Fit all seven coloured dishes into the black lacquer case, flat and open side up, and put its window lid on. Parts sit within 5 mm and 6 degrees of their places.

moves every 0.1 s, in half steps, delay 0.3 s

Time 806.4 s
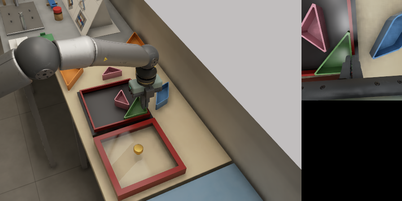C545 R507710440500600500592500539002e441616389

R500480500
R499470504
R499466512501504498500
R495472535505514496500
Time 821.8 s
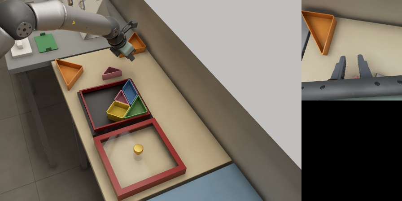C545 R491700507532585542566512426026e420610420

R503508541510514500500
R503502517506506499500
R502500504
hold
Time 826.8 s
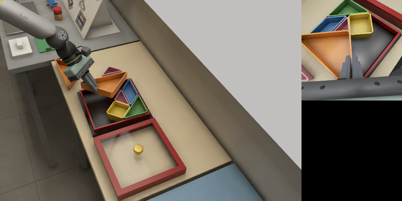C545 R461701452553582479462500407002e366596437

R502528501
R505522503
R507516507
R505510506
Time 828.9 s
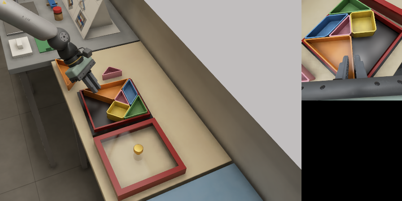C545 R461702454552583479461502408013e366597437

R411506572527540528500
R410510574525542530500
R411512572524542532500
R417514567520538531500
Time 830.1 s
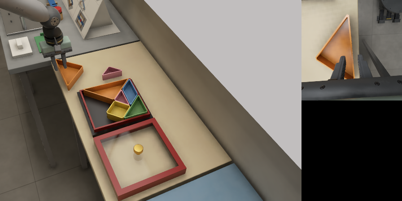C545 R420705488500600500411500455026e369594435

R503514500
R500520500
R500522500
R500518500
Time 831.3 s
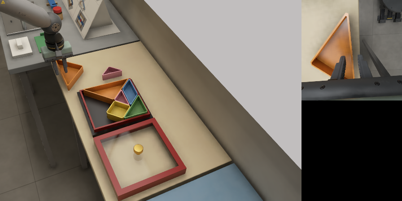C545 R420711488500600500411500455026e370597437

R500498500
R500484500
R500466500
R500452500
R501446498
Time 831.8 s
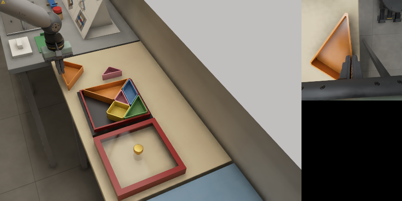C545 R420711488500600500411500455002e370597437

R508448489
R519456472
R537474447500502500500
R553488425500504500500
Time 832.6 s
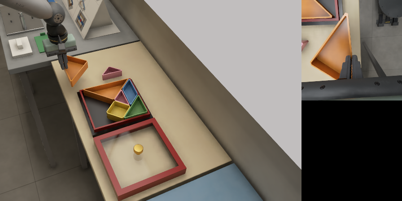C545 R429695474500600500410500456002e372586426

R563506410
R562510414500504500500
R553512425
R542512439500502500500
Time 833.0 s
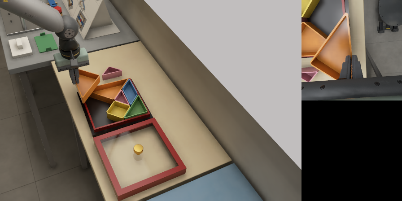C545 R442696456500600500409500459002e380582420

R526508462
R513504482
R503502495
hold
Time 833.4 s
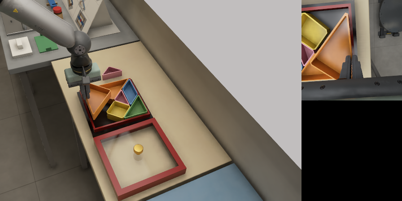C545 R455699438500600500408500461002e389582415

hold
hold
R500506500
R500512500501500498500
R500520500
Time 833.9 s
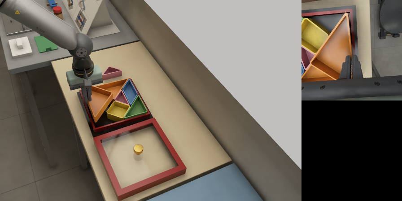C545 R455699437500600500408500461002e390582415

R500526500
R500530500
R500528500
R498522503
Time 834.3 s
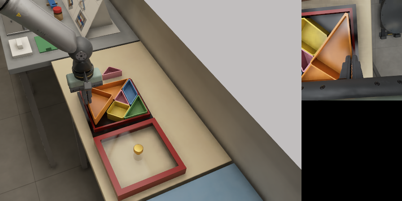C545 R455703437500600500408500461002e391583415

R497516505
R496510502
R498506499
hold
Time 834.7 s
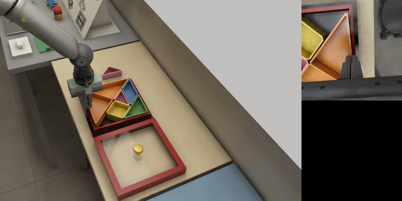C545 R455708437500600500408500461002e394586418

hold
R500500500500500500511
hold
hold
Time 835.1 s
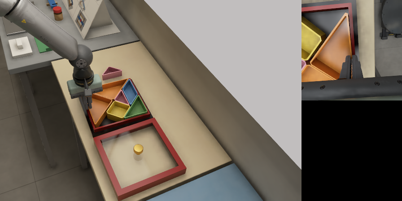C545 R455709437500600500408501461002e394586418

hold
R500498500
R500488500
R500474500
R501468506500496500500
R506468516500488500500
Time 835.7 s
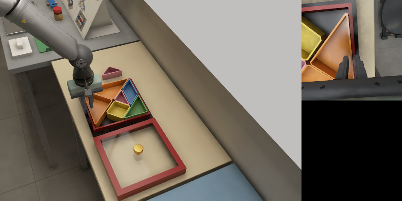C545 R455709437500600500408501461013e394586418

R513480538500468500500
R520492558500448500513
R526498572500436500500
R529498577500430500500
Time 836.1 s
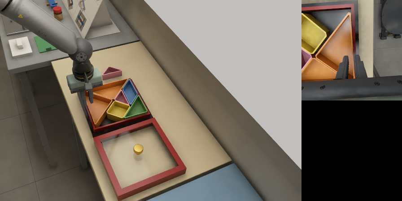C545 R455704438500600500409501459013e392584416

R528500578500430500500
R527502580500430500500
R527502580500430500500
R529502581500430500500
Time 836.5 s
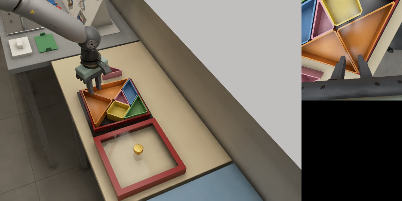C545 R461702454500600500439500421026e397589419

R528508578501430498500
R528512575501432498500
R525514566500442500500
R519514553500454500500
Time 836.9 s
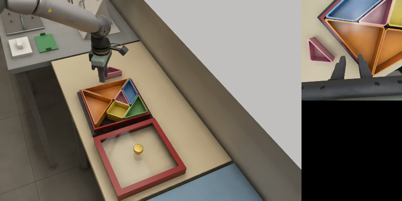C545 R467702472500600500489500401026e404599424

R510510534503470500500
R506506516503484500500
R501502506500494500500
hold
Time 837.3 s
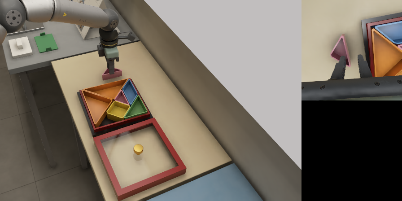C545 R472705486500600499534499406026e411612429

hold
hold
R500506500
R500512500
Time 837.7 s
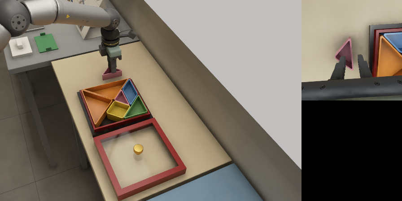C545 R473706489500600500541500409026e413614430

R500518500
R500520500
R500518500
R500514500
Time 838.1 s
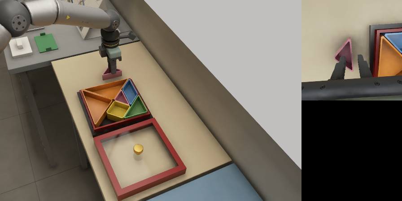C545 R473707489500600500541500409026e413615430

R500510500
R500506500500500500474
hold
hold
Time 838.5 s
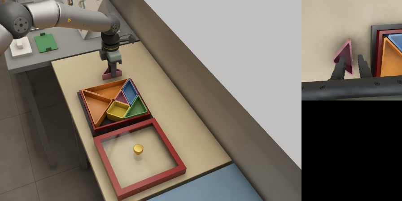C545 R473711489500600500541500409026e413617430

hold
R500496500
R500482500
R500466500e490484500
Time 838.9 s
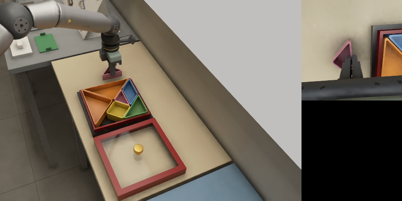C545 R473712489500600500541500409002e413617431

R500454500
R501448498
R503448482
R502456462
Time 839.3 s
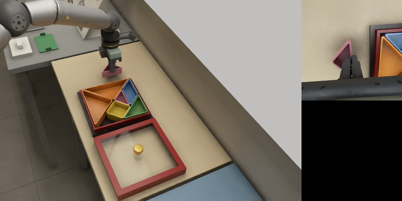C545 R473708489500600500541500409002e412615430

R503474426
R504490396
R505496381500502500500
R505498377
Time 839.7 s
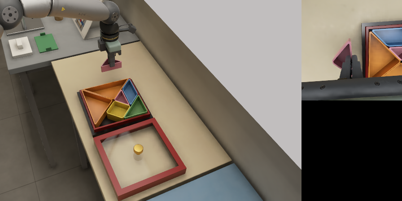C545 R473696483500600500541500409002e410607427

R504500376
R504502376
R505506377499502502500
R505510381
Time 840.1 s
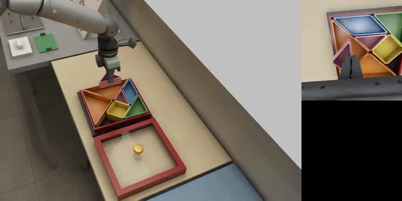C545 R474695460500600501540500408002e409593414

R503512397
R502512416
R502510448
R501506474
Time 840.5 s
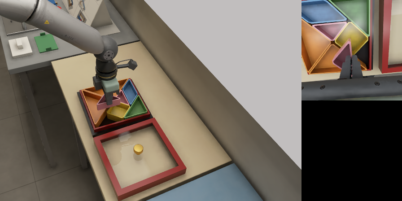C545 R475697429500600500539500408002e409584401

hold
hold
hold
R500506500
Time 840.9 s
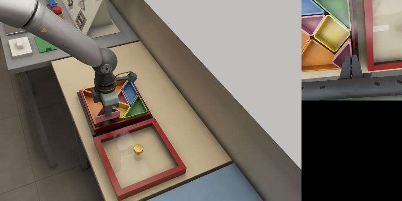C545 R475699419500600500539500408002e410582396

R500514500
R502522501
R502528501
R500530500
R500530500
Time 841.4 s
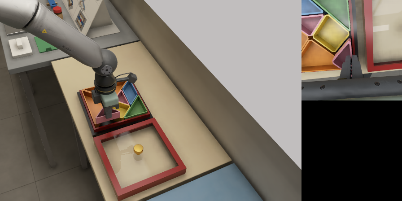C545 R475700419500600500539500408002e411583396

R500524500
R500516500
R498510499
R500506500
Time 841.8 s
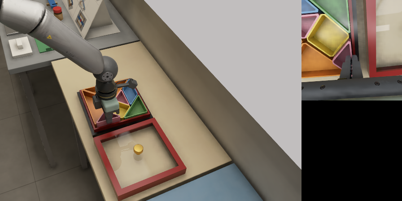C545 R476707419500600500539500408002e414586398

hold
hold
R499502502500500500511
hold
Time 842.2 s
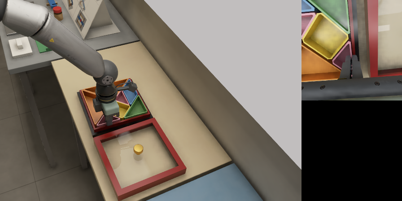C545 R476710419500600500539500408002e415587398

hold
hold
R500490500
R500474500
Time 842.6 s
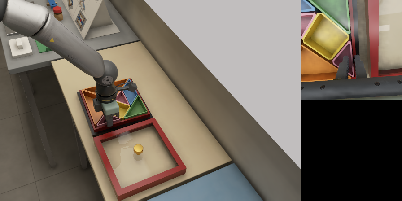C545 R475710419500600500539500408013e415587398

R503460495500498500500
R510452490500494500500
R526452469500480500500
R551458441500462500500
